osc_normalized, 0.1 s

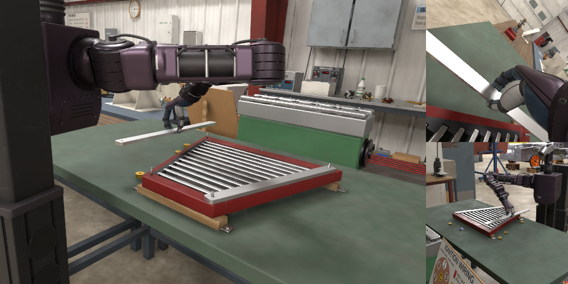R 370 -140 115, 1 -1 -100, 23 97 0, 25, tips 12 20 105, 20 58 105, 6 58 105, -8 35 47, -18 35 43. Base. Camera -447 -582 335, 90 34 -27, 37 -93 7

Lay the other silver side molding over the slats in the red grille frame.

[-0.049, -0.078, -0.006, 0.001, -0.003, 0.100, 0.75, 0.000, 0.000, 0.000, 0.000, 0.000, 0.000, 0.000, 0.000, 0.000, 0.000, 0.000, 0.000, 0.000, 0.000, 0.000, 0.000, 0.000, 0.000]
